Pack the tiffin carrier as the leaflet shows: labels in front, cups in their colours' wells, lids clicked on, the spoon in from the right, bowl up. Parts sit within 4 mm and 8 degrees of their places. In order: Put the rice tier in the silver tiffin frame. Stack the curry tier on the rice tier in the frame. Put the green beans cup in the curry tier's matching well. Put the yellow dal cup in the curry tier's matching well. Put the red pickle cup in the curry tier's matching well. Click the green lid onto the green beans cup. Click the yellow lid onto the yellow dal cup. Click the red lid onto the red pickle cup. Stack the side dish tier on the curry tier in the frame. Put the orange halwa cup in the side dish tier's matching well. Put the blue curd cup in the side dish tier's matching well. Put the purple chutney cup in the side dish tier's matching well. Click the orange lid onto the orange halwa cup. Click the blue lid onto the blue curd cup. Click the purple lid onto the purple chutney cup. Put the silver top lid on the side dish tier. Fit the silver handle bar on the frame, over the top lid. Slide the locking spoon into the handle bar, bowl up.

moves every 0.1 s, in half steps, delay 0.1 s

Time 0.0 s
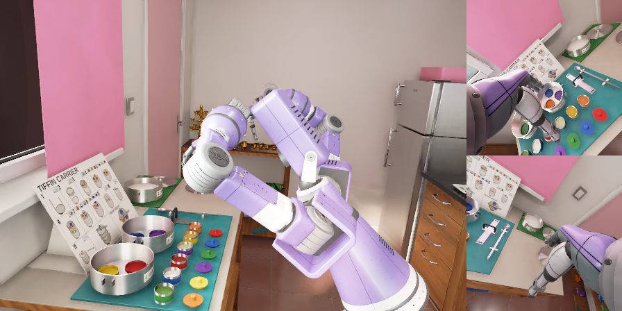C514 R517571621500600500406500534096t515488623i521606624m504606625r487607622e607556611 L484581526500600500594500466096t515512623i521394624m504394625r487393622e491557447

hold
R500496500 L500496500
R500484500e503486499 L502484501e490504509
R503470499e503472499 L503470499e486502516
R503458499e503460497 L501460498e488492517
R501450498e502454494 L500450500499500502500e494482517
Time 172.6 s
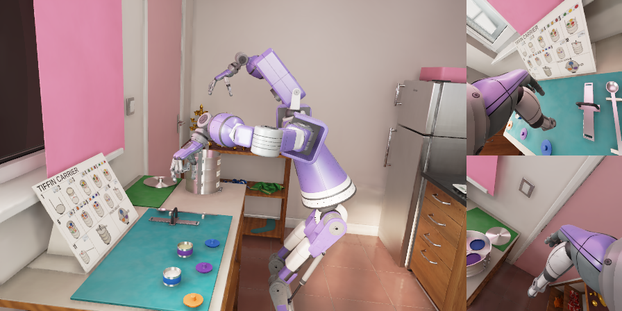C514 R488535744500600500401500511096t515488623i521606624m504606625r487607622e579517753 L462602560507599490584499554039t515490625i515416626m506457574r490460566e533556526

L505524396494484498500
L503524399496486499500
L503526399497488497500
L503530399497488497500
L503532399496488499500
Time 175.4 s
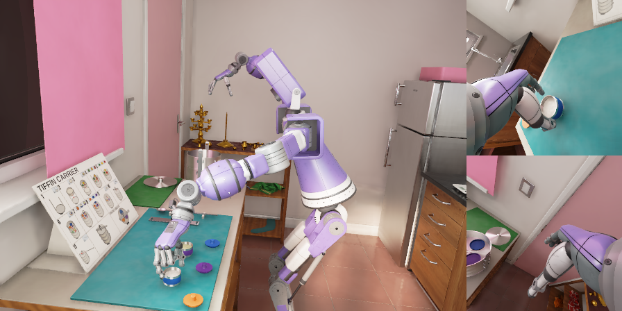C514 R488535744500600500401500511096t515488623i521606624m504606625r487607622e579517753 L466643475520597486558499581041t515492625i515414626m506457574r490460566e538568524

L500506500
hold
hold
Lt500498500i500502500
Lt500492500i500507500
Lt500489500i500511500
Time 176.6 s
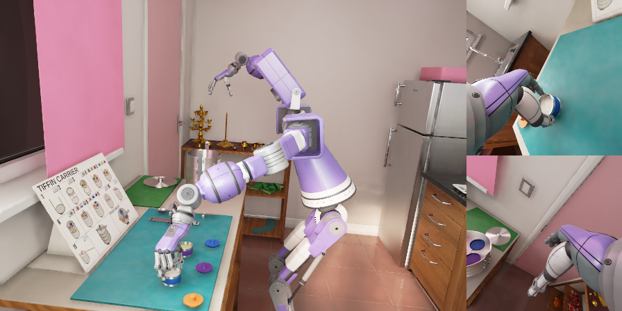C514 R488535744500600500401500511096t515488623i521606624m504606625r487607622e579517753 L466646475520597486558500581029t515483624i515422625m506457571r490460563e537569524

Lm500500497
Lm500500497r500500497
hold
L500496500m500500497r500499497
L500480500
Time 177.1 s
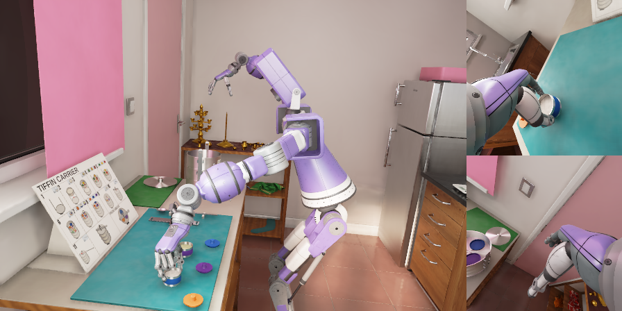C514 R488535744500600500401500511096t515488623i521606624m504606625r487607622e579517753 L466646475520597486558500581029t515484624i515423625m506457567r490460559e537569524

L500462506500502500500
L498454529500512500500t502477495m500499498r500499499
L499454552500522500500
L495454575500528500500
L494454591500530500500
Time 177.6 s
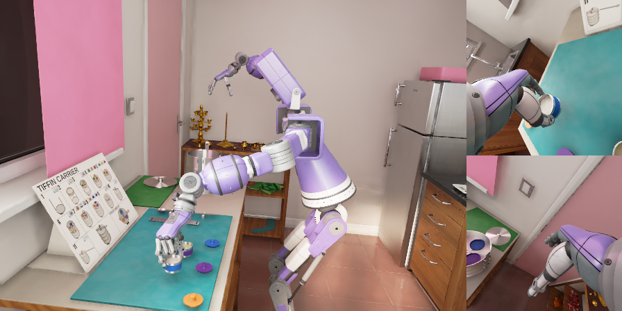C514 R488535744500600500401500511096t515488623i521606624m504606625r487607622e579517753 L465636481518597485565500576029t515484624i515423626m506456563r490458556e544566521

L492456601501532498500
L495458600501530498500
L494458602501530498500
L493460604501530498500
L494462602503530499500
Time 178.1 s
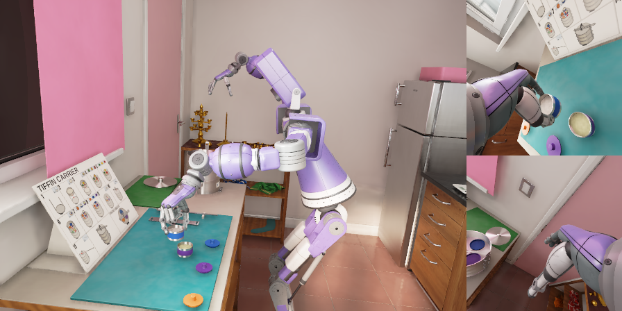C514 R488535744500600500401500511096t515488623i521606624m504606625r487607622e579517753 L463624507513597479584500554029t515483624i515422626m506456563r490458556e552564518

L493462599503530499500
L494462602501530498500
L494462602500530500500
L492462601502532501500e477484507
L494462602503532499500e470482508
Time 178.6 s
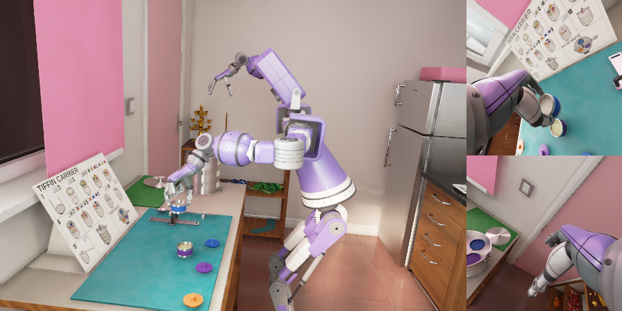C514 R488535744500600500401500511096t515488623i521606624m504606625r487607622e579517753 L462614535507597476596500528029t515483624i515422626m506456563r490458556e549563519

L494460602501534498500e466482512
L494464602501534498500
L493460599500534500500
L495464600500534500500
L497464601502534501500
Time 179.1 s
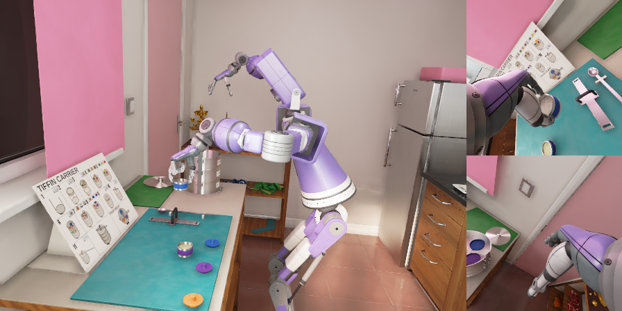C514 R488535744500600500401500511096t515488623i521606624m504606625r487607622e579517753 L460603562500597475600500497029t515483624i515422626m506456563r490458556e540558522

L497466601503534499500e455476527
L496466602501536498500e453472532
L496468602500536500500e453476537
L498470603502536501500e452480540
L499474601503536499500e453480543
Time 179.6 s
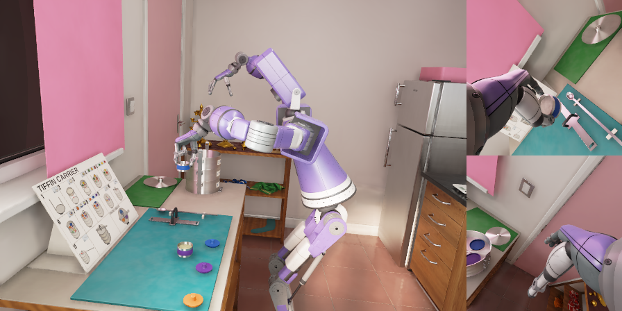C514 R488535744500600500401500511096t515488623i521606624m504606625r487607622e579517753 L458594591492597477593499464029t515483624i515422626m506456563r490458556e527552531

L499474601500536500500e454478546
L500476604500538500500e454476552
L502480604502536501500
L502482604502534501500
L503486607502536501500
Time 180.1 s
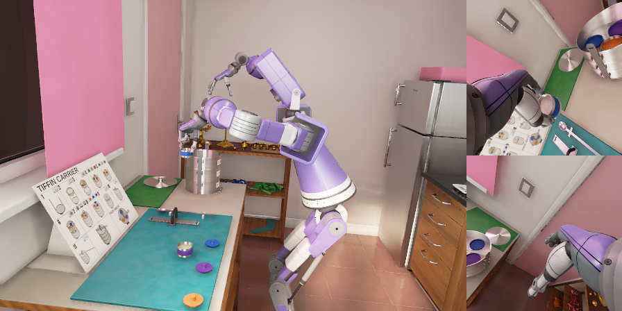C514 R488535744500600500401500511096t515488623i521606624m504606625r487607622e579517753 L458587619485597481576499434029t515483624i515422626m506456563r490458556e514546544

L502490603500534500500e460490565
L504492605500534500500e464490568
L505496606502534501500e464496572
L507502608502534501500e467502577
L505504606502534501500e470506579
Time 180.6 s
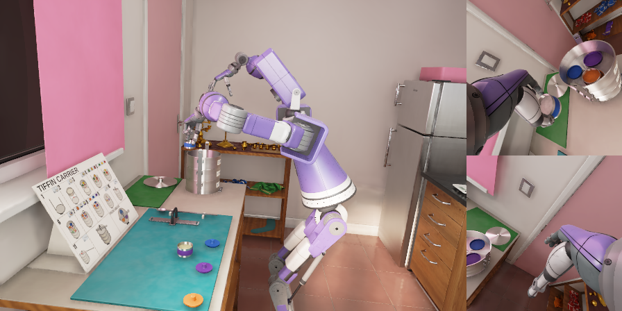C514 R488536744500600500401500511096t515488623i521606624m504606625r487607622e579517753 L458585649480597487550499413029t515483624i515422626m506456563r490458556e503544563

L506514604500534500500e474512582
L507522602500534500500e477520583
L507536594502534501500e482530574
L507556583502532501500
L504578554502524501500
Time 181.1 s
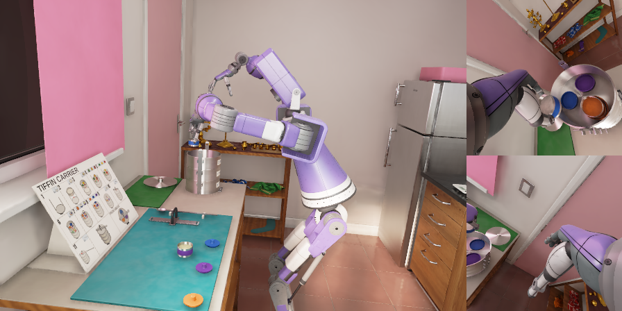C514 R488535744500600500401500511096t515488623i521606624m504606625r487607622e579517753 L460590677477597494520499402029t515483624i515422626m506456563r490458556e496548585

L502592526502514501500
L499578508502506501500
L500554500e498524499
L503530499
hold
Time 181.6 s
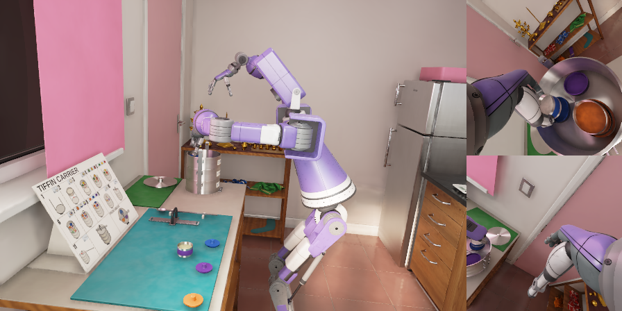C514 R488535744500600500401500511096t515488623i521606624m504606625r487607622e579517753 L461610685476597498507500400029t515483624i515422626m506456563r490458556e495560592

hold
hold
L500500500
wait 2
L500502500
L501506498
L501508498
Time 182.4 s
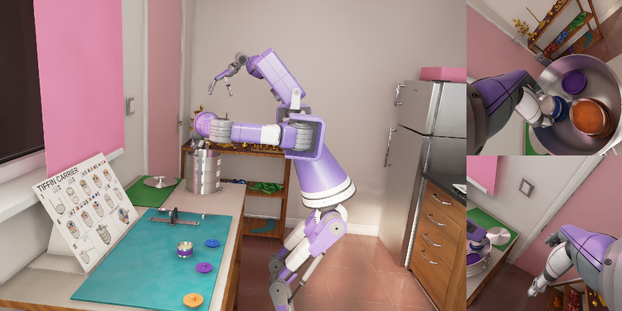C514 R488535744500600500401500511096t515488623i521606624m504606625r487607622e579517753 L461611685476597498508500400029t515483624i515422626m506456563r490458556e494561591

L501510498
L500510500499502502500
L500510500
L500510500500500500500
L498510499
